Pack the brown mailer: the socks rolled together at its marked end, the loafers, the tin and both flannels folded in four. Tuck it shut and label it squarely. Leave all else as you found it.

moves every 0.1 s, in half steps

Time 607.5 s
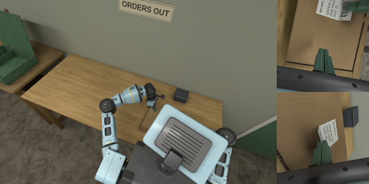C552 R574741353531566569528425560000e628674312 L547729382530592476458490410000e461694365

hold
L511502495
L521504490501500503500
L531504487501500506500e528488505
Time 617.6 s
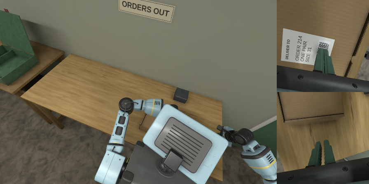C552 R641719330484593533534474590008e680690244 L574743354511599491458496409000e492689365

L505504511
hold
L503502507
hold
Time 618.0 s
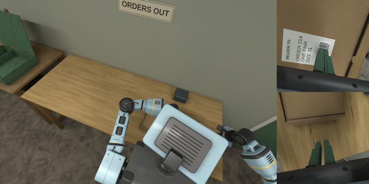C552 R641719330484593533534474590008e680690244 L575743355511599490458496409000e493690365

hold
L501504503
hold
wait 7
L502496504
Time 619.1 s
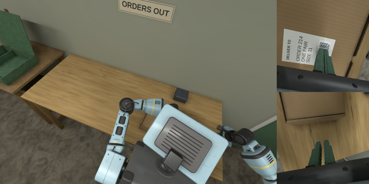C552 R641719330484593533534474590008e680690244 L575743355511599491458496409000e493690365

L503488507
L507484514
L510484521
L512490525e508488496
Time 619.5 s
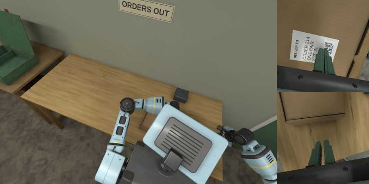C552 R642719330484593533534474590008e680690244 L577740359511599491458496409000e494689365

L512496528e512494496
Re498494499 L512498528
L512500528
L514500529
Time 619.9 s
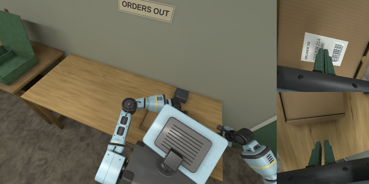C552 R641719330484593533534474590008e679689244 L580740365511599491458496409000e497688364

L514504526
L511512520
L505518513
L504518508
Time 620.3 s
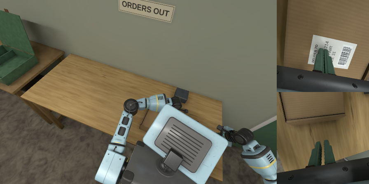C552 R642719330484593533534474590008e679689244 L582742369511599490458496409000e499691364

L502512504
L501510503
hold
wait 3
L502500504
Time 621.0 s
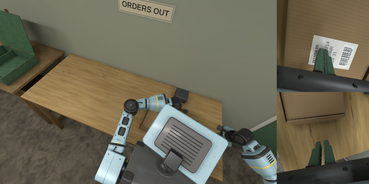C552 R641719330484593533534474590008e679689243 L582743369511599491458496409000e500691364

L503492507
L501484513
L499480516
L495484525
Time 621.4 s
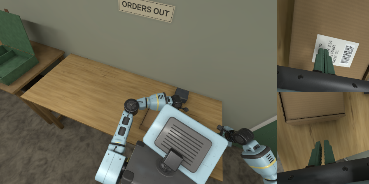C552 R642719330484593533534474590008e679689244 L582740372511599491458496409000e500690364

L493494532
L492500533
L492500533e503496499
L492500533
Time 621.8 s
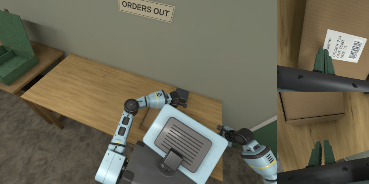C552 R642719330484593533534474590008e679689243 L580739379511599491458496409000e500690363

L493502532
L494512523
L497518515
L498518506
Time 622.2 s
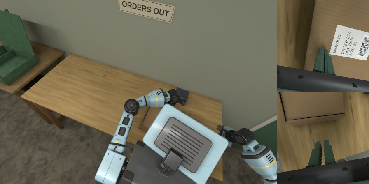C552 R642719330484593533534474590008e679689243 L579741384511599491458496409000e501692364

L499514502
L500508500
hold
hold
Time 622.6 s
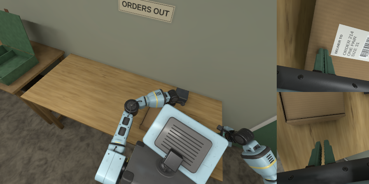C552 R642719330484593533534474590008e679689243 L579742384511599491458497409000e500692364

L496506495
L493506488
L489506480
L487506477
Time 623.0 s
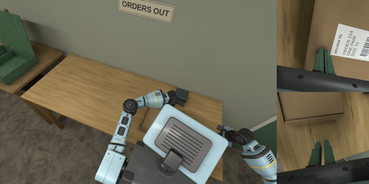C552 R642719330484593533534474590008e679689243 L578742382512599492458497409001e498692364

L485506475
L486506474
L488506475e483494503
L489506478
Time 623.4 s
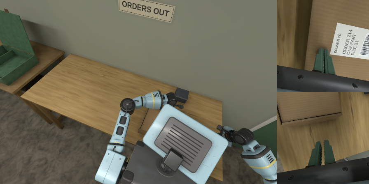C552 R642719330484593533534474590008e679689243 L575742378512599492458498409001e494691365

L491506482
L492506487
hold
L497506493
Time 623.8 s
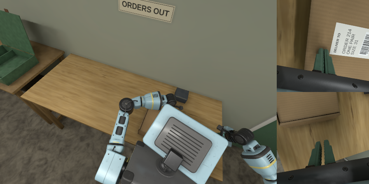C552 R642719330484593533534474590008e679689243 L574742376512599492458497409001e492691365

hold
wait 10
L499502497
L499486497
L498464496
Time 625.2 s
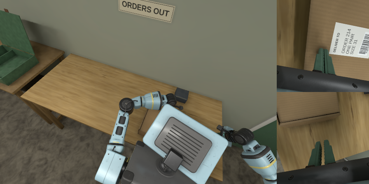C552 R642719330484593533534474590008e679689243 L574741376511599491458496409000e492690365

L494440498
L491432499
L493454500e495472494
hold
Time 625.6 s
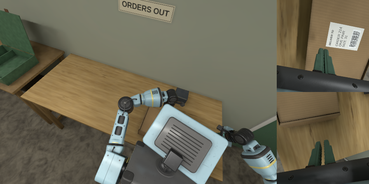C552 R641719330484593533534474590008e679689243 L572729375511599491458497409000e491685364

hold
hold
hold
R500500500500500500540 L467486499500500500540
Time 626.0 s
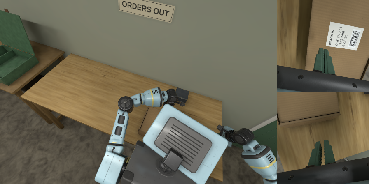C552 R642719330484593533534474590008e679689243 L571729375511599491458496409000e491684364

R500500500500500500540 L434474501500500500540
R497498501500500500540 L421472502500500500540
R498500499500500500540 L420478501500500500540
R500502500500500500540 L421480499500500500540e424490494
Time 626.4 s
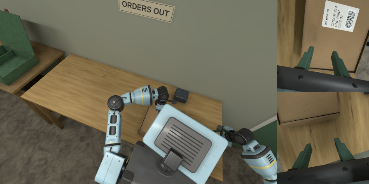C552 R641719330484593533534474590056e679689243 L556724375512599491458497409044e476683365

R500500500500500500540 L421482499499500502540e425490490
R500500500500500500529 L420482501499500502540e430496489
L420480501500500500527e430500486
L420480501e428502482
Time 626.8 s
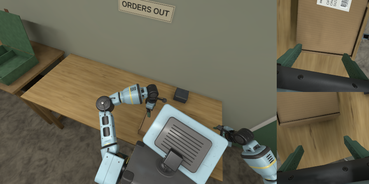C552 R641719330484593533534474590100e679689243 L536719375512599491458497409100e459682362

L420480501e434500479
L427482501
L435486499
L451488501
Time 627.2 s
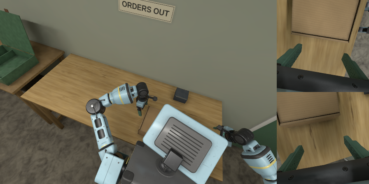C552 R641719330484593533534474590100e679689243 L521715375512599491458497409100e445683357

L466492501
L483496500
L494498501
hold
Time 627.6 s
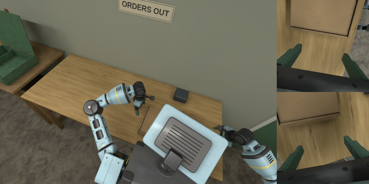C552 R641719330484593533534474590100e679689243 L517714375512599491458497409100e442683356

hold
hold
hold
hold
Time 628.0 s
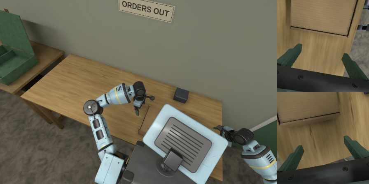C552 R641719330484593533534474590100e679689243 L517714375511599491458497409100e442683356

hold
hold
hold
hold
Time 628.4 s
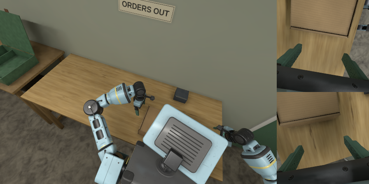C552 R641719330484593533534474590100e679689243 L517714375511599491458497409100e442683356

done
